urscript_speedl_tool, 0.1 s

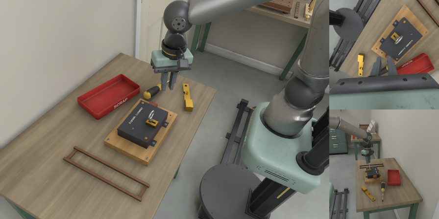R 65 468 558, 0 100 0, -95 0 -31, 15. Camera 665, 9 72 69, 99 -12 0

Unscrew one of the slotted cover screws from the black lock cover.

speedl(in_tool([0.166, 0.148, 0.036, 0.05, -0.03, 0.47]), a=5)
rq_move(220)
